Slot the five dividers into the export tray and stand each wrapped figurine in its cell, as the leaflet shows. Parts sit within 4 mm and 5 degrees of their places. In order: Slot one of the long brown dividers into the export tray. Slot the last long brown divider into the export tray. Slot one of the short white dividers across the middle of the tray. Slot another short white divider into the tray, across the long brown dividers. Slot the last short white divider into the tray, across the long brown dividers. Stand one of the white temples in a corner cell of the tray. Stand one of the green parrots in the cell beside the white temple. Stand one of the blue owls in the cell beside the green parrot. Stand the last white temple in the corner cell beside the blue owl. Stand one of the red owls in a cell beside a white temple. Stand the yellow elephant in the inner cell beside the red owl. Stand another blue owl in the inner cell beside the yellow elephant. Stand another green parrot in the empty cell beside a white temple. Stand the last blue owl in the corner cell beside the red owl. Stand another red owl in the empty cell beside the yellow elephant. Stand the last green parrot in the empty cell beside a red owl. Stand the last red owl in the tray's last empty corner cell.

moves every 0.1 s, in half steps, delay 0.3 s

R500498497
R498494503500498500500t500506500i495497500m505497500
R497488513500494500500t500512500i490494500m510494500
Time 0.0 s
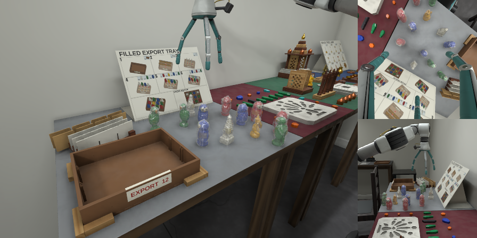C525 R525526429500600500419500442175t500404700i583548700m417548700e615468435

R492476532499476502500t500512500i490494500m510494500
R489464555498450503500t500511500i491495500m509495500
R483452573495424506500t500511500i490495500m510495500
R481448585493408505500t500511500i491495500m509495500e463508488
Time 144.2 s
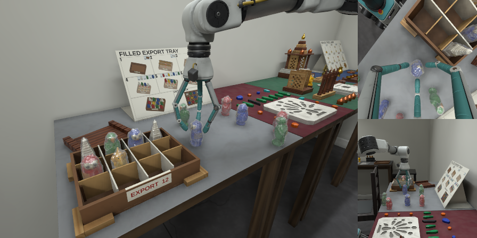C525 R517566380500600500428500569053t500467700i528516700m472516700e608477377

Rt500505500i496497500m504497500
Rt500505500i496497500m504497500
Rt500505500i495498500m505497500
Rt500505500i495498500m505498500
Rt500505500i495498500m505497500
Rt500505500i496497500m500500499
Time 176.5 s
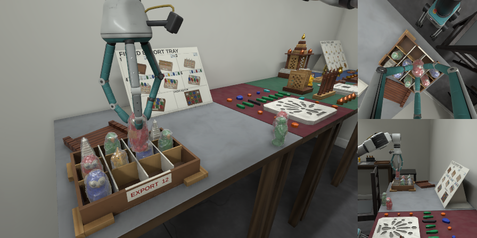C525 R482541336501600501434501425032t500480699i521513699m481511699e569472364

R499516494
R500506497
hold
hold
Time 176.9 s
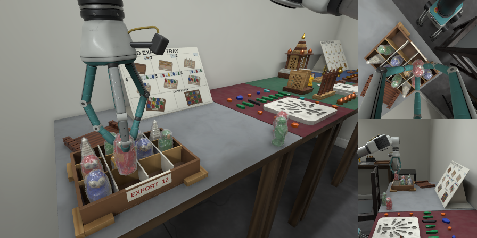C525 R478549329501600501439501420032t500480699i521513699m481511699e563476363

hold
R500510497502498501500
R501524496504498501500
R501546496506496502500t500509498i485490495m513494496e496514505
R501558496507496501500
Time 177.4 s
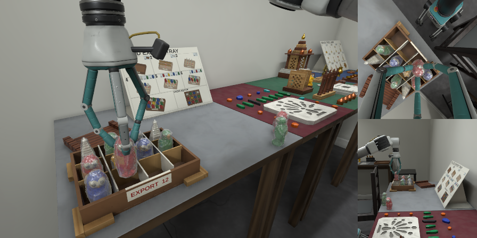C525 R478550329500600500439500420032t500480699i521513699m481511699e563477363

R500558497506498502500
R500550497
R500536497
R500524497
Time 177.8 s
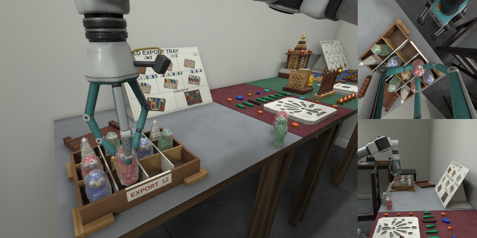C525 R478558330500600503441502419032t500480699i522512699m481511699e562479364

hold
R500504497
R500502497
hold
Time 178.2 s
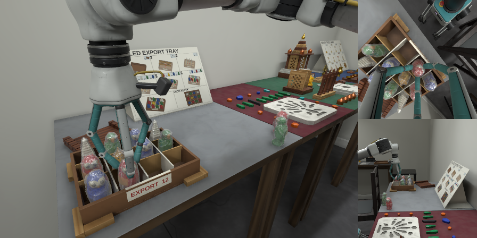C525 R478564330499600504441503419032t500480699i522512699m481511699e562481365

hold
Rt500505499i492496498m506497499
R500500497t500501500i500500501m500500501
Rt500499500i501500500m499500500
R501498496t500498500i501500500m499501500
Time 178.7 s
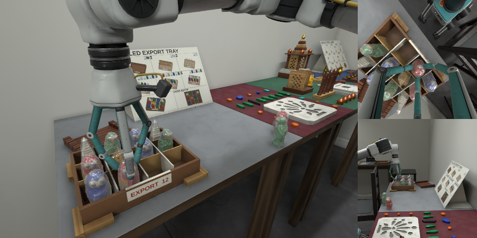C525 R478564330499600504441503419032t500480699i522512699m481511699e562482365

Rt500497500i501500499m498501499
R501492496t500497500i502501500m498501500
R501478496t500492500i505503500m494503500
R503458497i504502500m495502500
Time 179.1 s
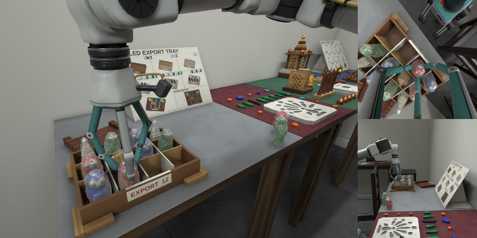C525 R478564329499600504441503419036t500478699i524513700m480512699e562482365

R516426505500502500500i501501500m497502500
R537402515500508500500e543456504
R571400533500528500500m499500501e577444514
R606416548498552499500e608450526
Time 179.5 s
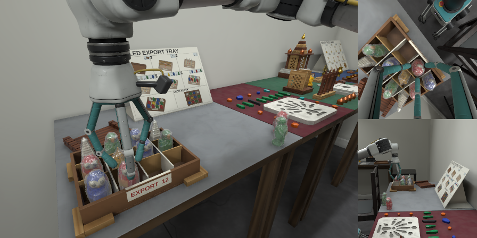C525 R478560329499600504441503419049t500470699i528516699m474515699e563479365

R630440560498582499500e631454530
R642458567498604499500e645462528
R645472569498620499500e650470522
R646480568497626500500e655476513
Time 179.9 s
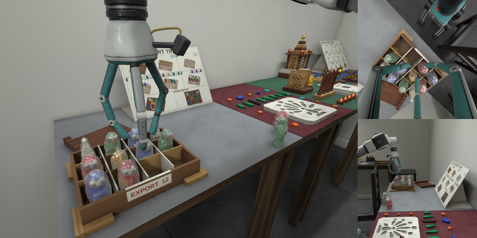C525 R488546334499600504431502428049t500470699i527516699m473516700e574472367

R646488568497630500500e660486507
R646492568497630500500e661496500
R646494568498630499500e661506493
R646496568498630499500e659518486
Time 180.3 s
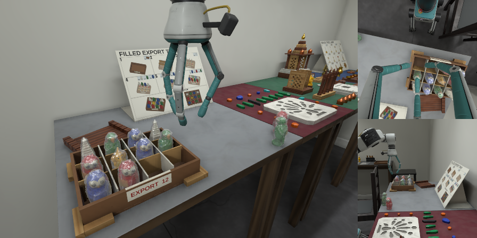C525 R515541348501600503400501493049t500470699i527516699m473515700e606465371

R646498568500632500500e659530480
R646498568500632500500e655544475
R646500568502630501500e651564474
R646504568500626500500e641588476
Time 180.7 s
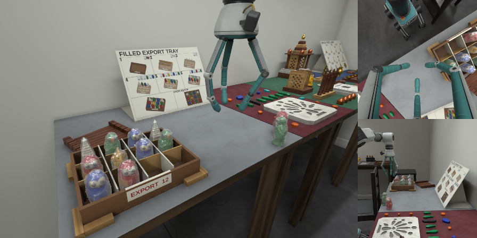C525 R540540359501600500422501563049t500470699i527516699m473515700e633467369

R642516567500612500500
R633530562501592498500
R606548548501564498500
R574558532503540497500
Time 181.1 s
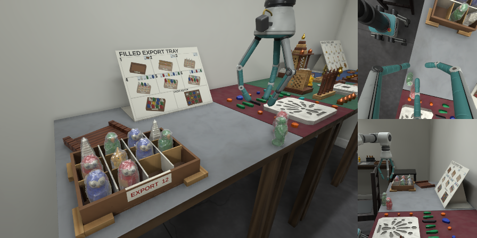C525 R561540370500600500477500597049t500470699i527516699m473515700e652475365

R541556516
R519542505
R504526498
R500512497
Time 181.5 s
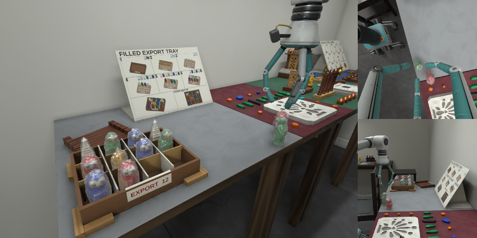C525 R580547379499600499521501598049t500470699i527516699m473515700e669491361

hold
hold
hold
R500512497500504500500t500498500i501501500m499501500e509500495
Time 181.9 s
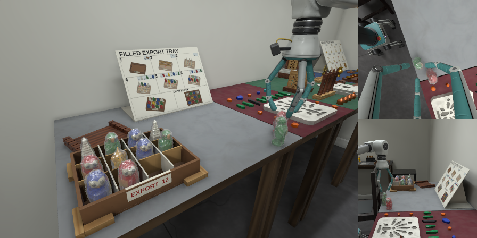C525 R583553380500600500524500597049t500470699i527516699m473515700e671495361

R498528499500506500500
R500548497500508500500t500498500
R500562497500508500500i501500500
R498556499
R500540497502504501500
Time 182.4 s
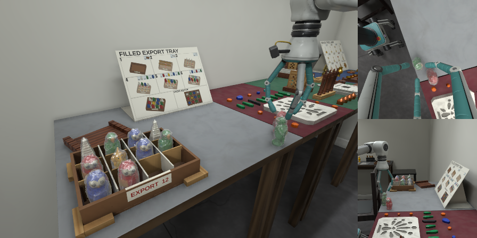C525 R583556380500600500526500597052t500468699i528516699m472516700e671495361

R498520496
hold
hold
R500498497
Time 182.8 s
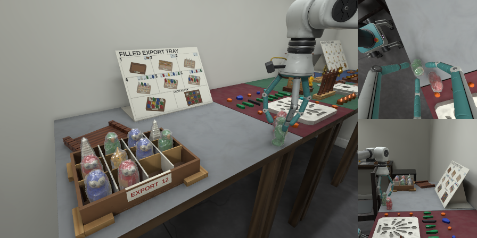C525 R583565380500600500529500596053t500467699i528516699m472516700e672498361

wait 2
Rt500505500i496498500m505497500
hold
Rt500505500i496498500m505497500
Rt500505500i496498500m505497500
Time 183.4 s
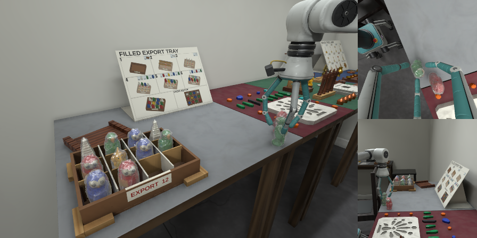C525 R583566380500600500530500596053t500467699i528516699m472516700e672499361

Ri496498500m505497500
Rt500505500i496498500m505497500
Rt500505500i501500500m500500499
Rt500502499i497498499m505498498
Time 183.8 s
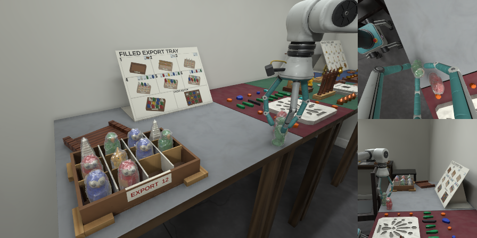C525 R583566380500600500530500596040t500474699i523514699m478513700e672499361

Rt500505498i490494497m511494496
Rt500509497i484491495m516490495
R500488497t500510497
R500474497
R486446491500490500500i485493496m515493496
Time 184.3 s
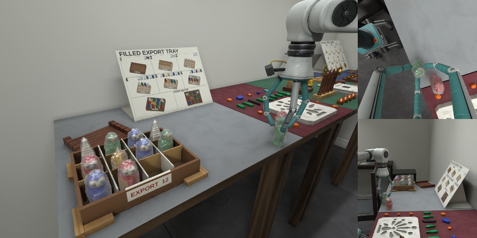C525 R583566380500600500530500596035t500477699i523513699m480512699e672499361

R466418482500474500500
R437404469500446500500e451428519
R413410457500416500500e427414526
R395428448500394500500e412414529
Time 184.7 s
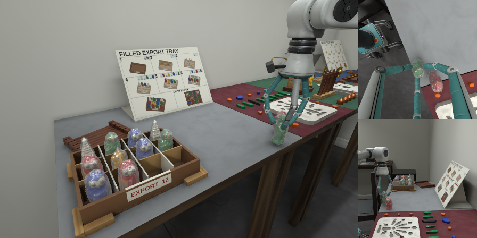C525 R583563380500600500529500596034t500478699i522512699m480511699e672498361

R386448443500380500500e402426531
R382466442500376500500e397440532
R382476442500372500500e391454532
R382482442500372500500e388464530
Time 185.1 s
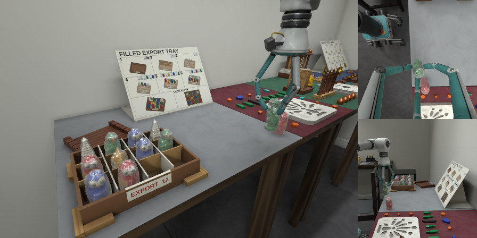C525 R570548375500600501488499599034t500478698i521513699m480511700e660484365

R380488441499372502500e385474527
R380492441499372502500e382484525
R380496441499372502500e381492522
R380496441499372502500m516493495e377500518
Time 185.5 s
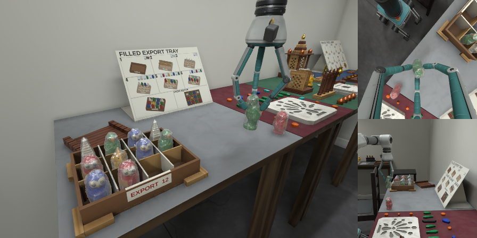C525 R551544366500600501425500566034t500478698i521513699m480511700e641474370

R380498441500372500500e375506514
R380498441500372500500e373514510
R380498441500372500500e373520504
R379498440499380502500e373524497
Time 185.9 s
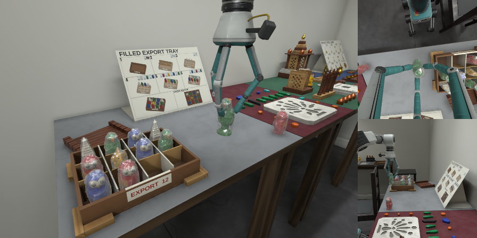C525 R528543355500600500401500489034t500478698i521513699m480511700e614470374

R375498439499390502500e372526489
R384506443499414502500e380524482
R401520450500442503500e402522481
R431528464502468501500
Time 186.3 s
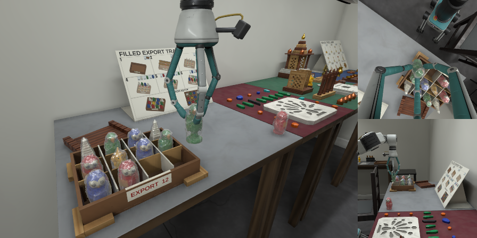C525 R510543347500600500427500432034t500478698i521513699m480511700e597472374

R462532480
R485524490
R497516495500498503500
hold
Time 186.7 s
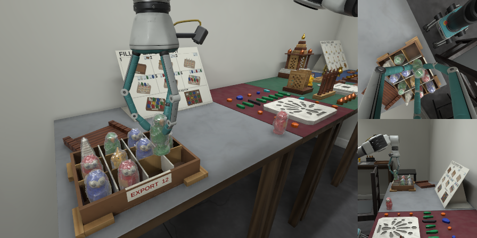C525 R493546339500600500459500409034t500478698i521513699m480511700e579475371

hold
hold
Rt500508498i485492495m517494495
hold
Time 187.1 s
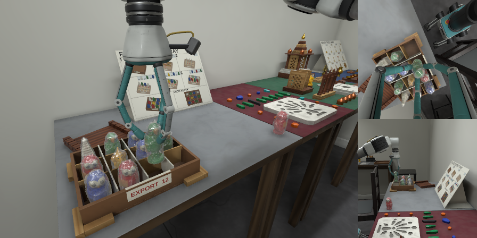C525 R491550338500600500462500408034t500478698i521513699m480511700e577477371

hold
R498510499500498500500
R497526497
R498548496500496500500
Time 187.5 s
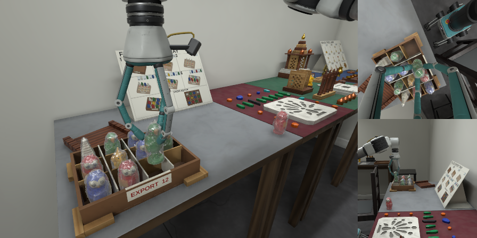C525 R491550338499600500462500408034t500478698i522512699m481512700e577477371

R498562496500494503500
R498562496
R500554497e501530511
R500538497i484494495m516493495e498520506
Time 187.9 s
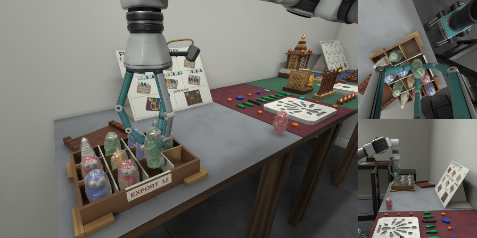C525 R491555338499600500463499407034t500478698i522512699m481512700e576481372

R500524497e497514503
R500514497e500508503
hold
hold
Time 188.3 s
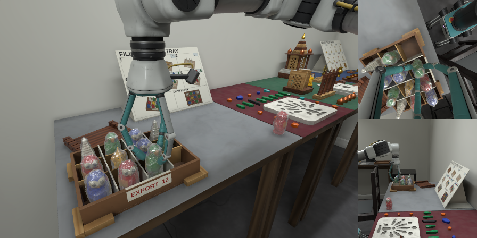C525 R490564338498600500465499406034t500478698i522513699m481512700e576485373

R500500497
hold
hold
Rt500504499i492496498m508497498
R500498497t500501500i500500501m500500501
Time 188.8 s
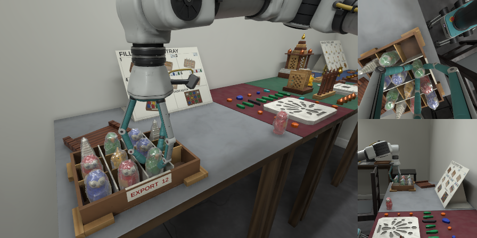C525 R490565338498600500465499406034t500478699i522513699m480512700e576485373

Rt500499500i501500500m499500500
R500496497t500498500i501501500m499501500
R500496497t500498499i501501499m499501499
R500494497t500497500i502502500m498501500
R500494497t500492501i506504500m492505500
R500492497i505503500m493504500
R500480497t500495501i503501500
R500462497t500498500
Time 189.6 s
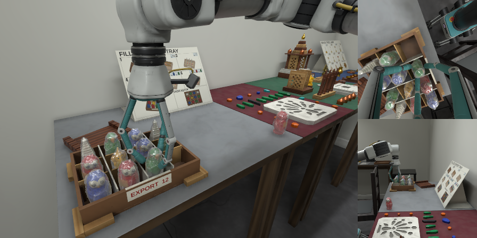C525 R491565338498600500465499406040t500475698i524515699m478513700e576485373

R504432501
R513410506t500499500
R545410524501496498500e552462503
R578426543501492498500e584474517
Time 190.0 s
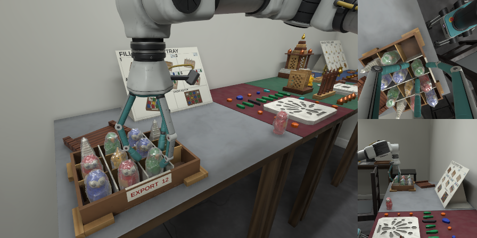C525 R491561338498600500465499406054t500467699i529517699m471517700e577483373

R607454562501486498500e614494528
R622478572498480499500e633516534
R628492577498474499500e638530533
R631494576500468497500e639532523
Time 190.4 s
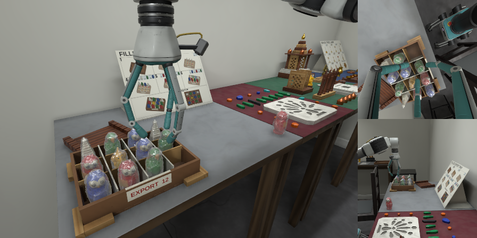C525 R496548341498600500466500406054t500466700i529517699m471517700e584478373

R633498575501466498500e641534514
R630498575501466498500
R631498577501466498500
R631498577501466496500
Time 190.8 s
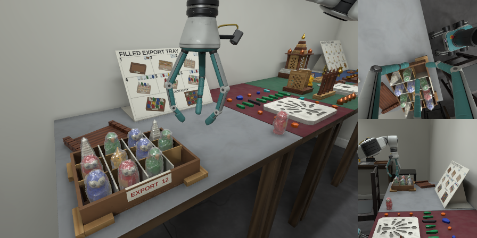C525 R520545356498600499482499402054t500466700i529517699m471517700e613482379

R631498577501466496500e626540479
R630498575503468497500
R630498575501468498500
R630498575501466498500
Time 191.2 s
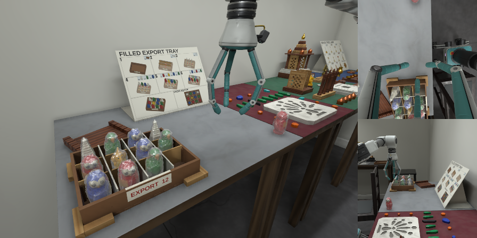C525 R539546368498600499499499400054t500466700i529517699m471517700e630488379

R631498576501466498500
R631498576503468497500
R627504573503472497500e586538454
R618512568501478498500e576532454
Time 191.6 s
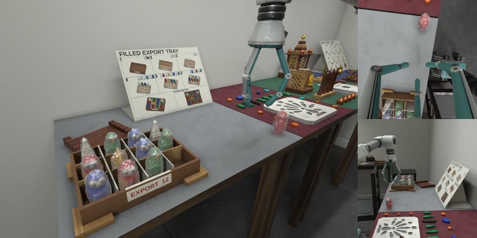C525 R561546381499600499518500402054t500466700i529517699m471517700e651495374

R593528553501486498500
R568542537501492498500
R538544520
R516534508
